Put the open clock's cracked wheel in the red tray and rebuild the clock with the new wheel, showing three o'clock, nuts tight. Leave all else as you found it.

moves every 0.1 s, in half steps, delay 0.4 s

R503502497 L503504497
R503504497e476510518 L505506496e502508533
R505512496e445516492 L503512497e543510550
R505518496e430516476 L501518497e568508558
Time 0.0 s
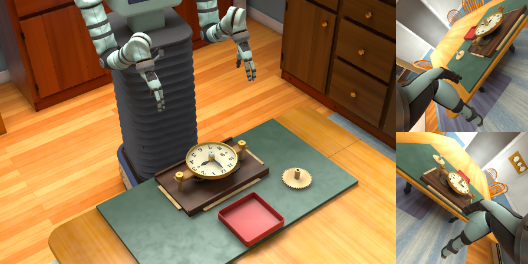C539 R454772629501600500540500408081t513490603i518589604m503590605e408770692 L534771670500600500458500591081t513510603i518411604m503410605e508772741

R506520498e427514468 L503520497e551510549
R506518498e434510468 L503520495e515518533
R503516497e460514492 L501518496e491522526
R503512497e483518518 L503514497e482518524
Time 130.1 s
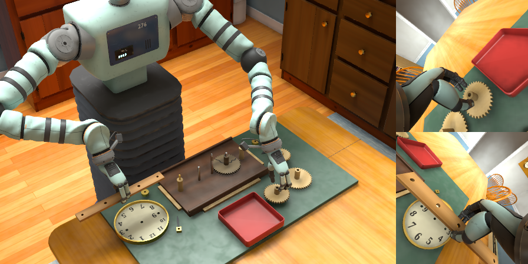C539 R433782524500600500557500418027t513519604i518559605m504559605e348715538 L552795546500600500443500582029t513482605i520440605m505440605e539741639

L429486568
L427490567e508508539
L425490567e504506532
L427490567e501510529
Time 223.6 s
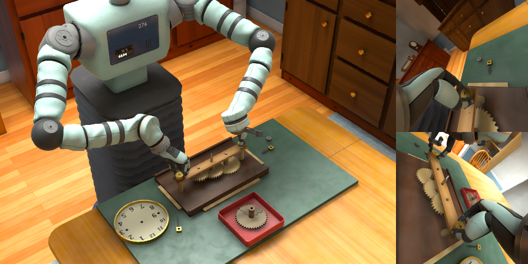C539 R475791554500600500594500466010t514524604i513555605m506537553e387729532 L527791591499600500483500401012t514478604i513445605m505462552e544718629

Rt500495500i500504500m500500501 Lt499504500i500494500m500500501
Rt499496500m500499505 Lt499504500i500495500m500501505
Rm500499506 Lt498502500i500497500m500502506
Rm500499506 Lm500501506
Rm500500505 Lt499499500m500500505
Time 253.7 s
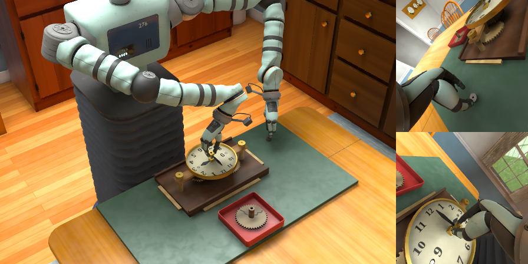C539 R501785571499600500417500444004t513527604i513550606m506537553e453719570 L554801617500600500491500600016t512480604i513440605m505463562e555707692

Rt502513496i502489496m500501499
Rt502510497i502491497 L496504501
Rt500504499i500497499m500499500 L497516503
Rt499500500i500501500m500499501 L497530503
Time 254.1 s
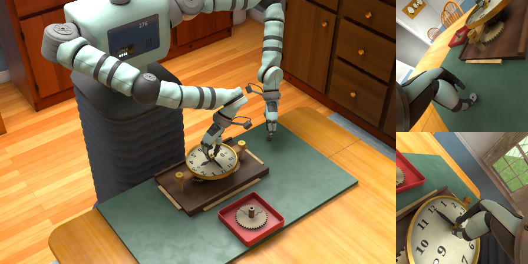C539 R501787571500600500417500444004t513526604i513549605m506537553e453721571 L554801617500600500491500600016t512480604i513440605m505463562e555707692

Rt500499500 L499536503499500498500
R497500499t500499500i500502500 L498532501
R498486501t500498500i499503500 L498520501
R498472501t500495500i499507500m500500501
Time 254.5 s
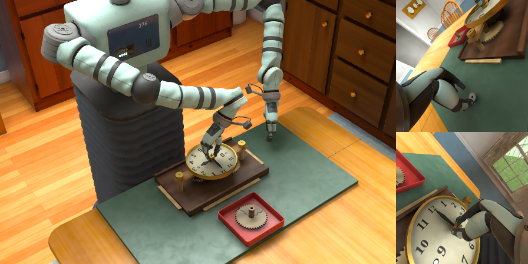C539 R501787571500600500417500444006t513525605i513550606m506538553e453721571 L554802617499600500491500600016t512480604i513440605m505463562e555709692

R497468499m500500503
R496472501t500498500
R498484501m499500506
R498496501
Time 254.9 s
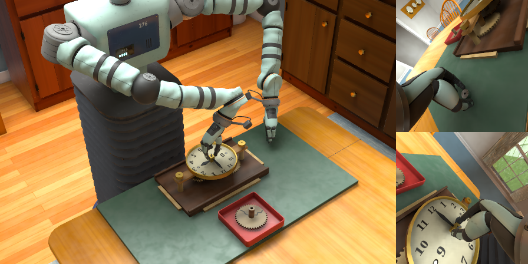C539 R501786571500600500417500444009t513523605i513552606m506537554e453720570 L554809617500600500491500600016t512480604i513440605m505463562e555714692

Rm500500504
Rm500500503
Lt501498500i500503500
Lt501495500i500505500
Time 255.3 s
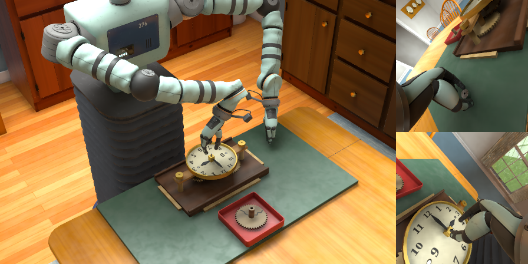C539 R501780571500600500417500444015t513520605i512558606m506537557e453715568 L554809617500600500491500600016t512480604i513440605m505463562e555714692

hold
Lt500496500i500505500
Lt500497500i500505500
Lt500497500
Lt500498499i500503499
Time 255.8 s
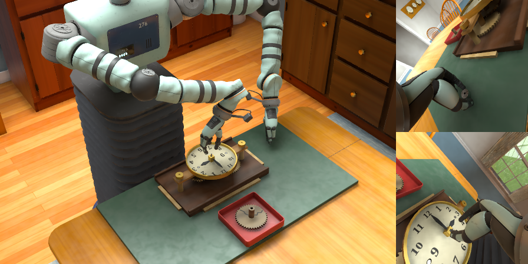C539 R501780571500600500417500444015t513520605i512558606m505536562e453715568 L554809617500600500491500600013t513479604i513442605m505463562e555714692

Lt500494498i501507498m500500498
Lt501489497i502511496m500500497
hold
R496502499499504498500 Lt501488497i502511497m500500497
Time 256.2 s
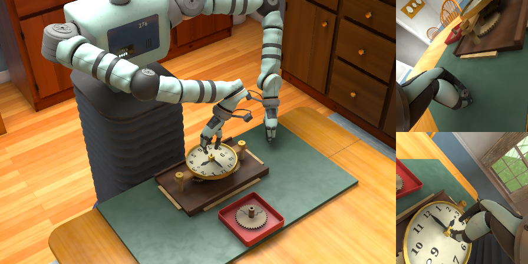C539 R501780571500600500417500444015t513520605i512558606m505536562e453715568 L554809617500600500491500600008t513476605i513446606m505463562e555714692

R488500495499518498500
R476498491500536500500 L496498501m500500497
R464496484500560500500 L496490501i501511496
R456494478500580500500 L496480499
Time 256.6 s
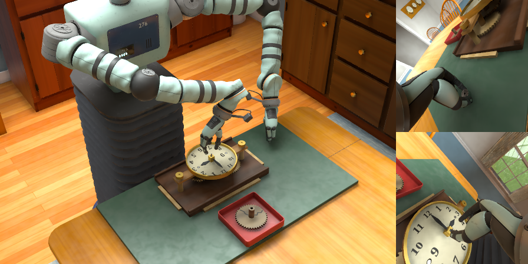C539 R501780571500600500417500444015t513520605i512558606m505536562e453715568 L554809617500600500491500600007t513475604i514448605m505463560e555714692

R449492476500588500500 L484466488500496500500m500500498
R446492475502592499500 L470454478500490500500
R446494473503594501500 L453446464500484500500e504482492
R446494475503592501500 L439444452500480500500m500500498
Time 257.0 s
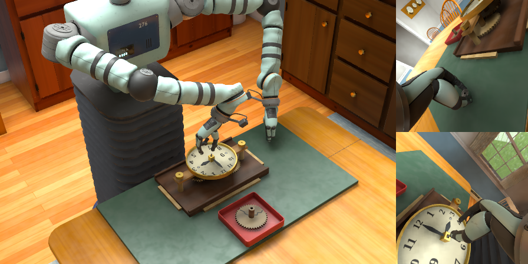C539 R496779569500600500405500469015t513520605i512558606m505536562e451713564 L554808617500600500491500600007t513474604i514448606m505463557e555713692

R447494477501592502500 L435444447500478500500
R447492477501594502500 L433446447500478500500
R446492475502594499500 L430454444500476500500
R446494475502592499500 L427464441500474500500
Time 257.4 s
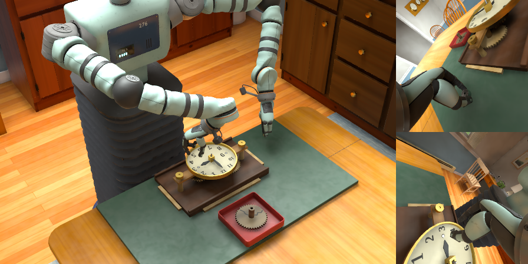C539 R486777563500600500407501537015t513520605i512558606m505536562e441709550 L548798612500600500484500599007t513475604i514448605m505463555e555710692

R448494474502594499500 L424474438500474500500e497548409
R446494475500594500500 L424482438499474498500e488550395
R447492477500592500500 L424486438499472498500e478550388
R449492476502592499500 L424486438499472498500e466546383
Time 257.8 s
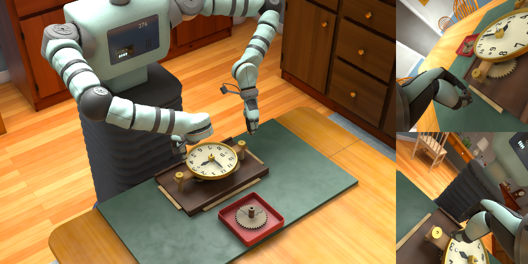C539 R474776558500600499454501589015t513520605i512558606m505536562e420708534 L533786600500600500466500594007t513474604i514448605m505463553e556715684

R449494476502592499500 L427490439499474498500
R447494477500590500500 L433494446500476500500
R449494478500590500500 L450500459500482500500
R451494478500592500500 L469506474499488498500
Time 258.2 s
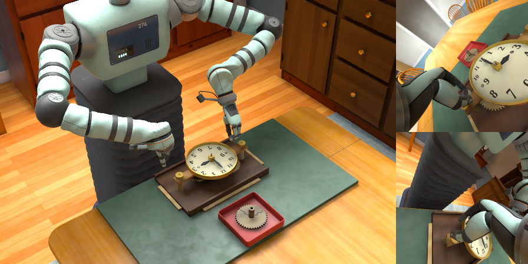C539 R463774552499600499524501597015t513520605i512558606m505536562e393704526 L517781586499600500448500585007t513474604i514448605m505463553e554727661

R456492480500586500500 L486506490
R460492485502578499500e436482524 Le498498494
R462494485500578500500e423522530
R459496481498582501500e439522527
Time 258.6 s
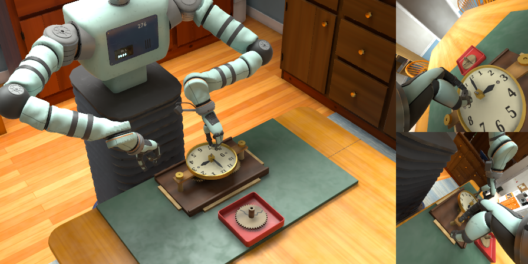C539 R451772546499600500582501558015t513520605i512558606m505536562e370696528 L502779573500600501433499575007t513474604i514448605m505463553e543735640

R464494480497572499500
R477496486499552496500 Lt502488497m500499499
R487500493499528498500
R496500499500510500500
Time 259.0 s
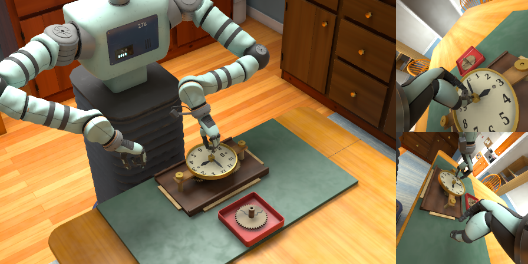C539 R442770542499600501600501498015t513520605i512558606m505536562e355692534 L500780572500600500432500573007t513474604i514448605m505463553e541737638

hold
hold
hold
hold
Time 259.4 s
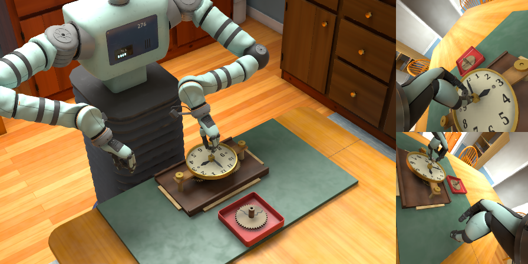C539 R436769538501600500591499459015t513520605i512558606m505536562e348694537 L500780572500600500432500573007t514474604i514448605m505462553e541737638

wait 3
R501504504
R504504505 L503502503
R502502506
hold
hold
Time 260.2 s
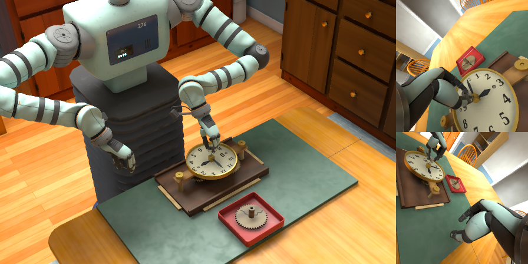C539 R436769538501600500591500458015t513520605i512558606m505536562e348694537 L500780572500600500432500573007t514474604i514448605m505462552e541737638

hold
L503504503
L503506503
L501510504
L501512502
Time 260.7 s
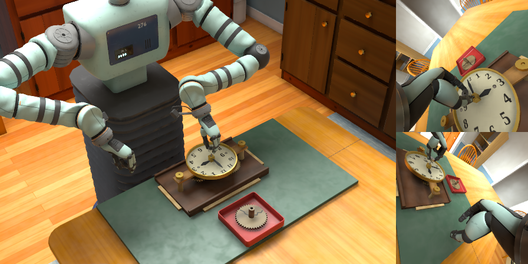C539 R436769539501600500591500458015t513520605i512558606m505536562e349695537 L501780572500600500432500573007t514474604i514448605m505462552e541737638

L501512502
L501512502
L501514502
L501514502
